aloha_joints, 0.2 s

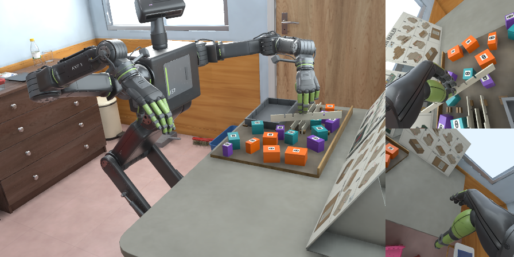R joints 35 107 -9 110 102 -74 18, 377 -442 251, 0 0 -100, 100 0 0, 96, tips 15 -12 123, 21 106 124, 4 106 125, -13 107 122, -28 104 102. L joints 93 36 -85 79 103 -61 -22, 577 103 121, 3 0 -100, -46 89 -1, 0, tips 15 -40 125, 23 -54 125, 7 -53 126, -10 -41 57, -21 -41 51. Torso joints 340. Camera 1075 -1122 658, -58 70 -41, 79 60 -10
[1.631, 0.623, -1.480, 1.375, 1.798, -1.071, -0.383, 0.00, 0.015, -0.040, 0.125, 0.023, -0.054, 0.125, 0.007, -0.053, 0.126, -0.010, -0.041, 0.057, -0.021, -0.041, 0.051, 0.604, 1.862, -0.150, 1.927, 1.788, -1.294, 0.310, 1.00, 0.015, -0.012, 0.123, 0.021, 0.106, 0.124, 0.004, 0.106, 0.125, -0.013, 0.107, 0.122, -0.028, 0.104, 0.102, 0.340]

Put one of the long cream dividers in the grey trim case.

[1.581, 0.663, -1.396, 1.338, 1.995, -1.288, -0.822, 0.00, 0.016, -0.051, 0.121, 0.023, -0.050, 0.124, 0.006, -0.047, 0.123, -0.011, -0.042, 0.056, -0.021, -0.041, 0.051, 0.605, 1.861, -0.151, 1.927, 1.787, -1.294, 0.310, 1.00, 0.015, -0.012, 0.123, 0.021, 0.106, 0.124, 0.004, 0.106, 0.125, -0.013, 0.107, 0.122, -0.028, 0.104, 0.102, 0.340]
